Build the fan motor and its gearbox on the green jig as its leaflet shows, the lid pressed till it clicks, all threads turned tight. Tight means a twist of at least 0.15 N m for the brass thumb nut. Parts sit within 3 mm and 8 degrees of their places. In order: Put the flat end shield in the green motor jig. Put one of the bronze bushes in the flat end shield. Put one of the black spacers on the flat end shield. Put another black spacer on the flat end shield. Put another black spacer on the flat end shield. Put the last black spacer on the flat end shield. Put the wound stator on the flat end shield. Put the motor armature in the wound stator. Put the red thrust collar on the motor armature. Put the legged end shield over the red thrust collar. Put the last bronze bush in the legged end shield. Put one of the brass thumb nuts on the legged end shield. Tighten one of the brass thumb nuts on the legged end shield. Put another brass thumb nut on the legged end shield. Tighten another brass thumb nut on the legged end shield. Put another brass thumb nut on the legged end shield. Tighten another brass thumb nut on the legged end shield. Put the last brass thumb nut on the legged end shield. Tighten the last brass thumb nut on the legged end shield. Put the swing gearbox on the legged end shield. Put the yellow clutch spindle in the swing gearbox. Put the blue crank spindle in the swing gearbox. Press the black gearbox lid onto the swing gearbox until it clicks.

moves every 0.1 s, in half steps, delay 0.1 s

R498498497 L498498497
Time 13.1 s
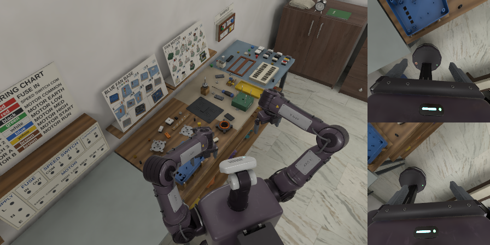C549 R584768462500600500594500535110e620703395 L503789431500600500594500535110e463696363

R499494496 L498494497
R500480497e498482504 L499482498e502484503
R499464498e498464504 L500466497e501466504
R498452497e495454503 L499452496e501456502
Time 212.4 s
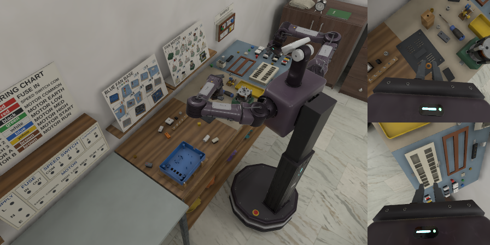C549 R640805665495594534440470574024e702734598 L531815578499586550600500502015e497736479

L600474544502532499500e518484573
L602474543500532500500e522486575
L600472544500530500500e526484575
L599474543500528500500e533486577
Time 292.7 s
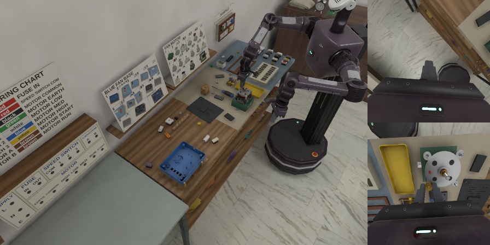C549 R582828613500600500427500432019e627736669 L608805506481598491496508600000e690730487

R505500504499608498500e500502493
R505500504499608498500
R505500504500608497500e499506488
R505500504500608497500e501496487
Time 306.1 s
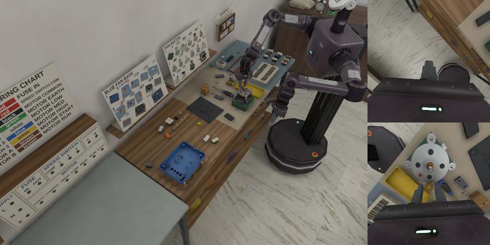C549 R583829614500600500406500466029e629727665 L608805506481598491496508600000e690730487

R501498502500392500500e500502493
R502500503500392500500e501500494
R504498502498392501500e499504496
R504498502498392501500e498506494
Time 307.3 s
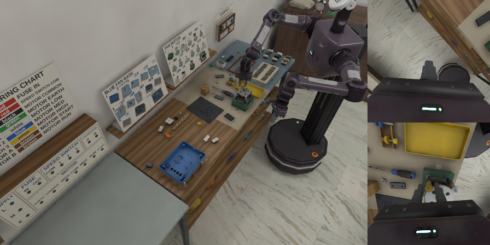C549 R582829614500600500597500477029e629727666 L608805506481598491496508600000e690730487

R501500502500392500500e500504493
R503500500500392500500e500504493
R504498502501392502500
R504498502500392500500
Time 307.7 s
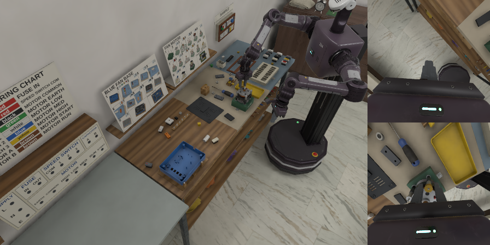C549 R582829613500600500583500555029e629726665 L608805506481598491496508600000e690730487

R502498503500400500500
R502498503498438501500
hold
R501500504500498500500
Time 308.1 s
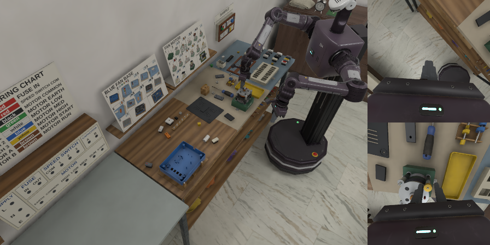C549 R583829613500600499539501592029e630722663 L608805506481598491496508600000e690730487

hold
hold
R504498502500500500471
hold
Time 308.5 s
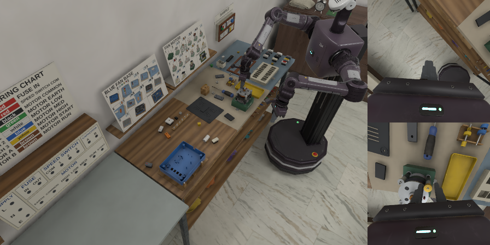C549 R582829614500600499539501592029e630722663 L608805506481598491496508600000e690730487

hold
hold
hold
hold
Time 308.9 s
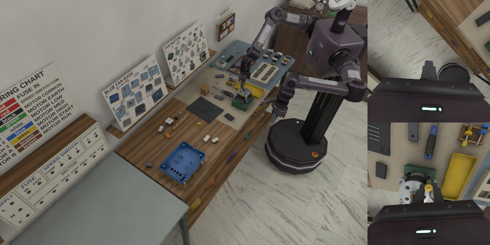C549 R582829613500600499538501592020e630722663 L608805506481598491496508600000e690730487

R503500505500508500500
R503500505500546500500
R503500505500586500500
R502500506500606500500
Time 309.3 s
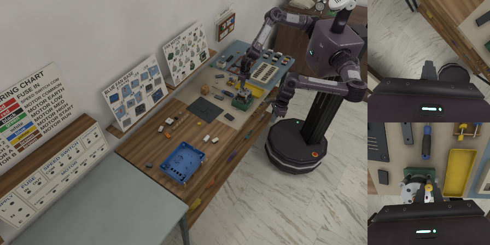C549 R582829613499600500566501575019e630725664 L608805506481598491496508600000e690730487

R503500505499610498500
R503500505499610498500
R503500505499608498500
R503500505500608500500
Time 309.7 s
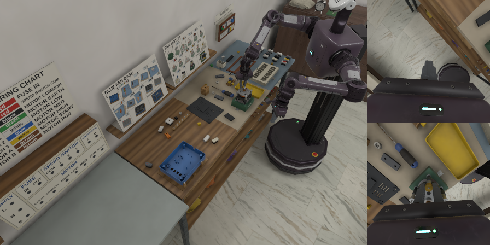C549 R582829613499600499599501512019e628729667 L608805506481598491496508600000e690730487

R503500505500610500500
R503500505499610498500
R503500505499608498500e496526498
R502500506499608498500e498512494
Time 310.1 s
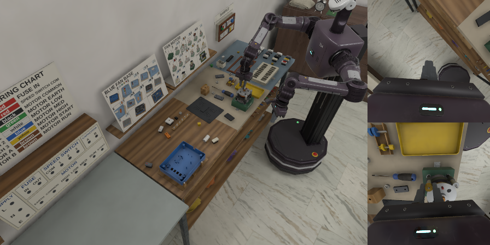C549 R582829613499600500576500435019e627736669 L608805506481598491496508600000e690730487

R502500506499608498500e499504488
R502500506502608499500e500502490
R502500506502608499500e501498487
R502500506500608500500e500500490
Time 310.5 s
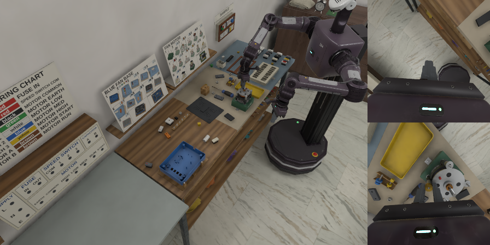C549 R582829613500600500495500400019e627736669 L608805506481598491496508600000e690730487

R502500506500608500500e499506496
R502500506500608500500e500502493
R502500506499608498500e499504488
R503500508499608498500e499508491
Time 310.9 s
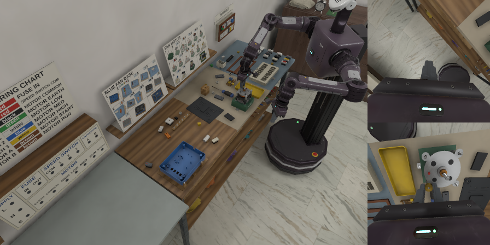C549 R582829613500600500424500435019e627737669 L608805506481598491496508600000e690730487

R503500508502608499500e500504493
R503500508502608499500e500504493
R503500508502608499500e500502490
R503500508500608497500e500504493
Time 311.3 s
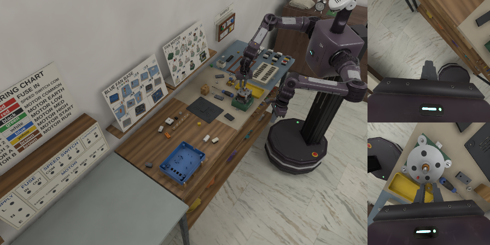C549 R582829613500600500400500502019e627737670 L608805506481598491496508600000e690730487

R505500507499608498500e499506491
R505500507499610498500e499502488
R505500507500608497500e500504493
R505500507500608497500e500504493
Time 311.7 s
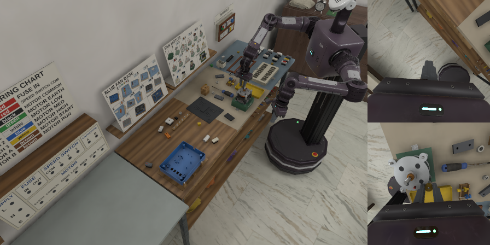C549 R582829613500600499433500575019e627737670 L608805506481598491496508600000e690730487

R505500507499608498500e499508491
R505500507500608500500e498518497
R505500507500600500500e498522497
R505500507499564498500e498518494
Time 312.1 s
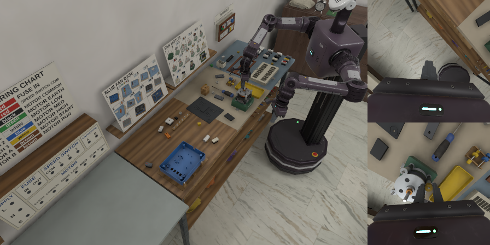C549 R582829613499600500516501599019e626739671 L608805506481598491496508600000e690730487

hold
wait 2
R502498503500500500500
hold
hold
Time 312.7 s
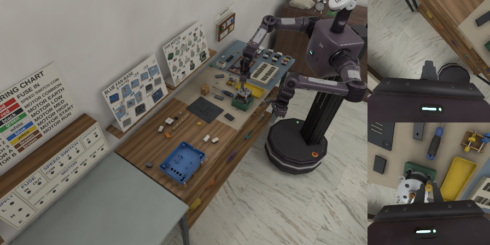C549 R582829613500600499527501596019e626740671 L608805506481598491496508600000e690730487

hold
R502498503500500500500
hold
hold
hold
R502498503500500500510
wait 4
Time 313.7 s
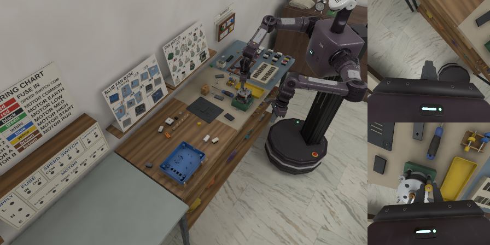C549 R582829613500600499527501596021e626740671 L608805506481598491496508600000e690730487

hold
hold
R504500502500470500500
R503500505500426500500
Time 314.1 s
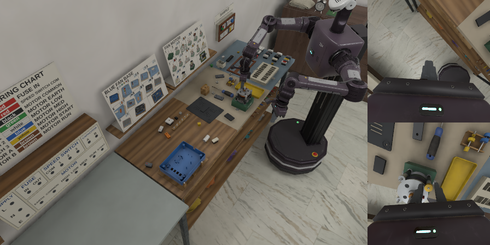C549 R582829613500600499518501598029e626740670 L608805506481598491496508600000e690730487

R503500505500400500500
R502498503501392502500e504476488
R504500502501390502500
R504498502500392500500
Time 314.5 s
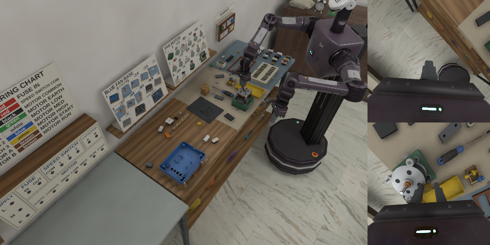C549 R582829614500600500443500582029e627735669 L608805506481598491496508600000e690730487

R504498502500392500500e504476482
R502498503500392500500
R502498503500392500500e507474478
R501498502498392501500
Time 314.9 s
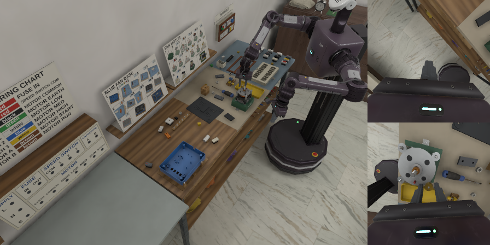C549 R582829613501600500403501524029e628731667 L608805506481598491496508600000e690730487

R501498502498392501500e502492486
R502500503501394502500e500504493
R502500503501392502500e499506496
R504498502500392500500e499506496
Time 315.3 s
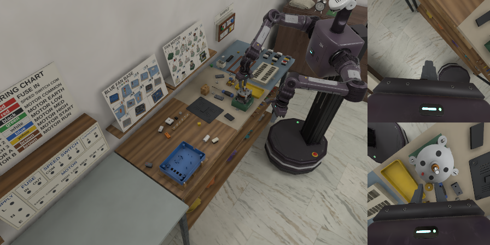C549 R582829614500600500422500437029e629728665 L608805506481598491496508600000e690730487

R504498502500392500500e500502493
R502498503500392500500e500502493
R502498503498392501500e499504496
R502500503498392501500e498510497
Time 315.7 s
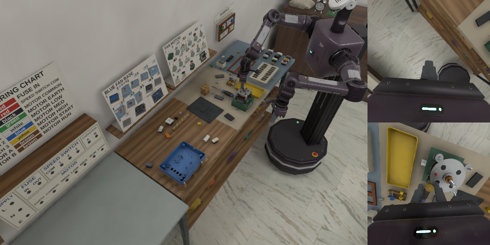C549 R583829613500600500493500400029e629727665 L608805506481598491496508600000e690730487

R501498502501392502500
R501498502501392502500e500500490
R503498500500392500500e498510497
R502500503500394500500e497512500
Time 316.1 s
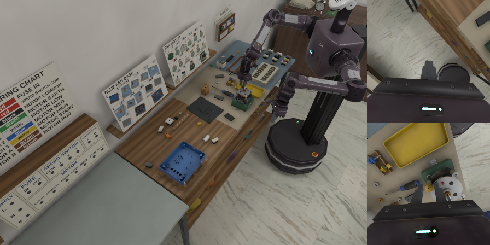C549 R583829613500600500568500427029e629727665 L608805506481598491496508600000e690730487

R501500504498392501500
R502498503500392500500e501500494
R502498503500392500500e498508494
R504500502500392500500e498510497
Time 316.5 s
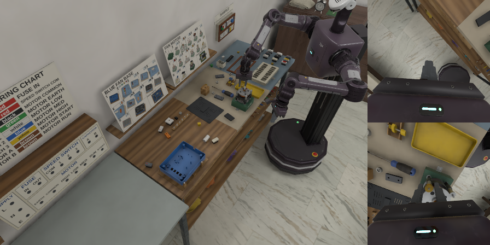C549 R582829613500600500600500500029e629727665 L608805506481598491496508600000e690730487

R502498503500392500500
R502498503500392500500
R503498500498392501500
R504498502498392501500
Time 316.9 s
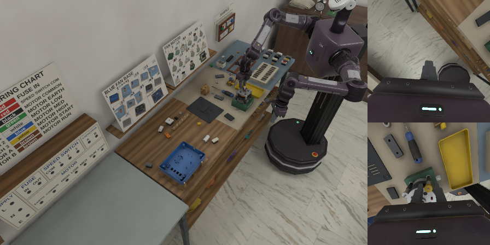C549 R582829613500600499568501573029e630723663 L608805506481598491496508600000e690730487

R502498503501420502500
R502498503500464500500
hold
hold
